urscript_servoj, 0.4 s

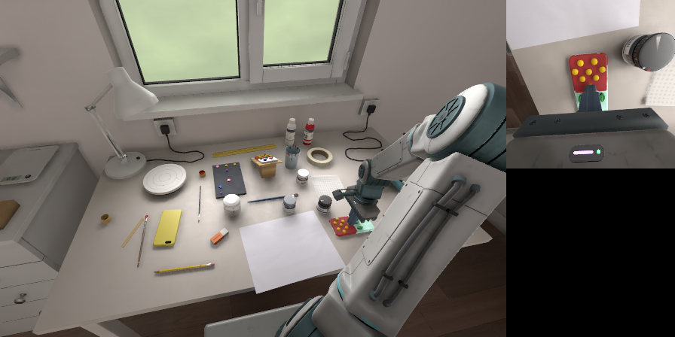R joints 63 29 26 122 -22 34 68, 374 -279 777, 0 0 -100, 100 0 0, 0. Torso joints 404. Base. Head -11 42. Camera 4 134 1421, 72 -14 -67, -20 -98 0
servoj([1.0986, 0.5011, 0.4452, 2.1212, -0.3798, 0.5940, 1.1900])
rq_move(255)
set_torso([0.404])
set_base([0.000, 0.000, 0.0000])
set_head([-0.1967, 0.7396])

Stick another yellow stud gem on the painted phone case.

servoj([1.0883, 0.4694, 0.4635, 2.1108, -0.3501, 0.6339, 1.1903])
set_base([0.000, 0.000, 0.0004])
